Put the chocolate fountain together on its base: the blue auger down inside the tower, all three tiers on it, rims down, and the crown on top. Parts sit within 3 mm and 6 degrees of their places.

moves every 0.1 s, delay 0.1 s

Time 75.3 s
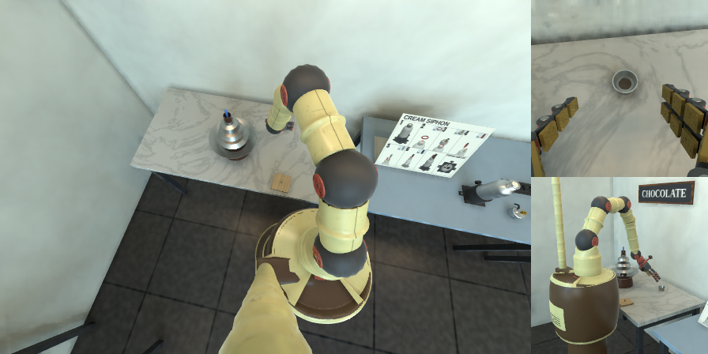C569 R520738423516577561597500474116e522588334

R514534523501502500500
R509525517501502500500
R505515512
R502505506
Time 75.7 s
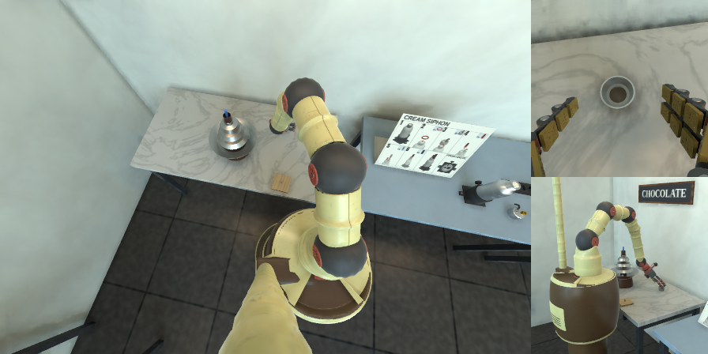C569 R525752432519577561596500471116e524605341

hold
hold
hold
hold
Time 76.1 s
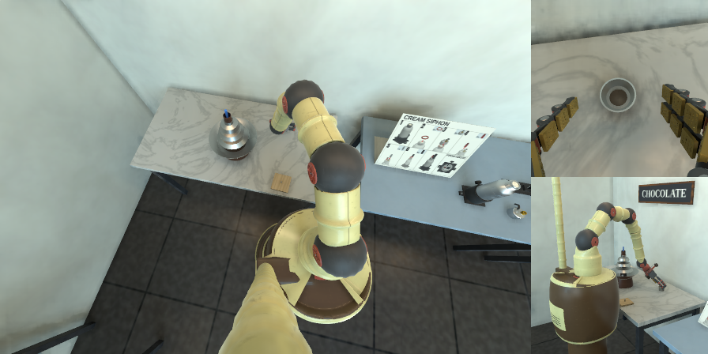C569 R526753433519576562596500471116e524607343

hold
R500498499
R500498499
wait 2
R501504504500500500460
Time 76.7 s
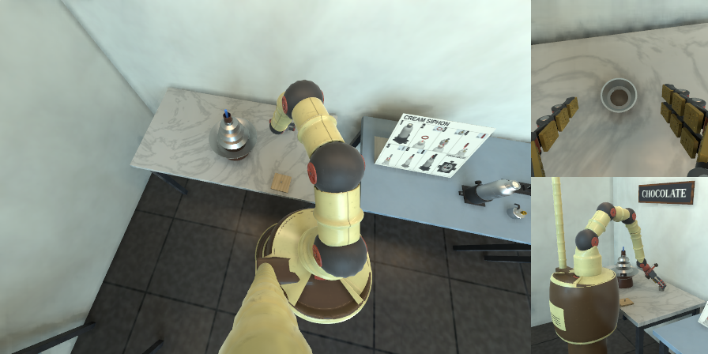C569 R525753433519576562596500471116e524607343

R502510508500500499460
R503511508500500499460
R503506506
R503502502
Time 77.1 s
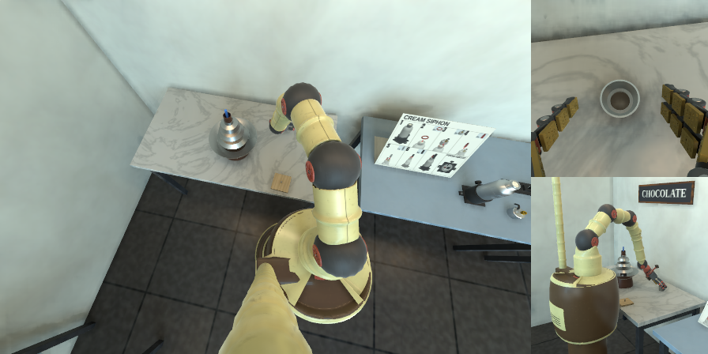C569 R526757436519576562596499471116e524612345

hold
R501497499501500501460
R501498499500500501460
R501499499500500500460
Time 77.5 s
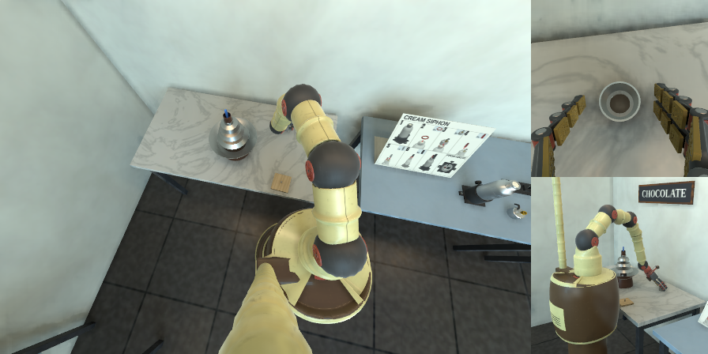C569 R526758437519576562596500471094e524613345

R501499499500500500460
R501498498500500500460
R501497499500500500460
R501498499500500500460
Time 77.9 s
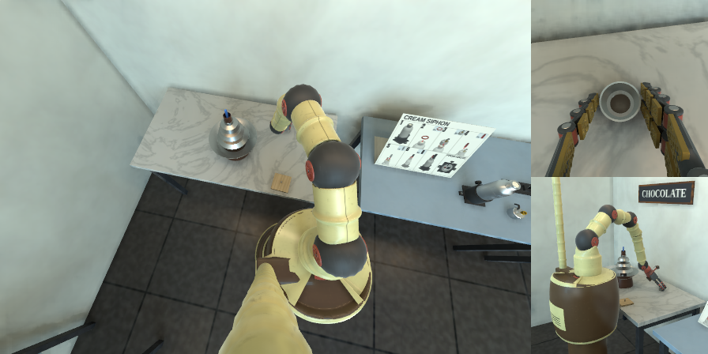C569 R526758437519576562596500471057e524613345

R501498499500500500490
R501498499500500500490
R501498499500500500490
hold
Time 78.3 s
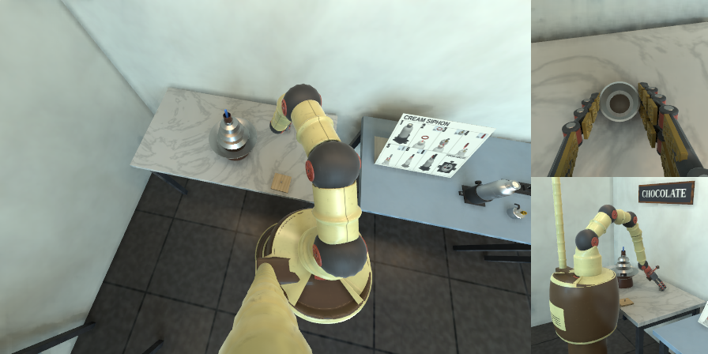C569 R526758437519577561596500471054e524613345

R501496499
R500487498
R497474497501499500500
R490462493500498500500
R483455488500497500500
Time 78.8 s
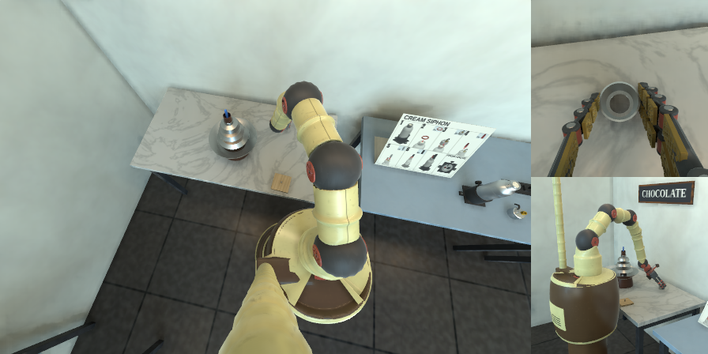C569 R525753437519576562596500471054e524608343

R478452486500496500500
R475454484500496500500
R473454484499496500500
R472455484499495500500
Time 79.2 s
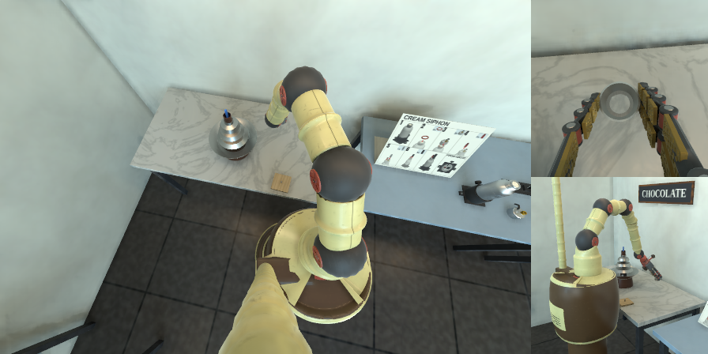C569 R516733432515576564597500477054e521590336

R472455483499495500500
R472455483500495500500
R471454483500495500500
R471455483500495501500
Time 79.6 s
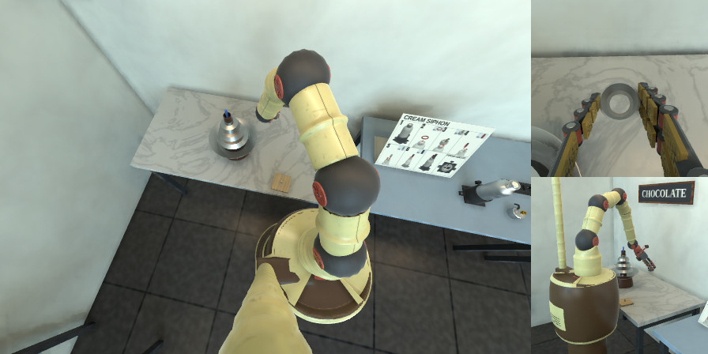C569 R504714425511576564599499484054e517574326

R471455483499495501500
R471455482499494500500
R470455482500494500500
R470456482500494500500
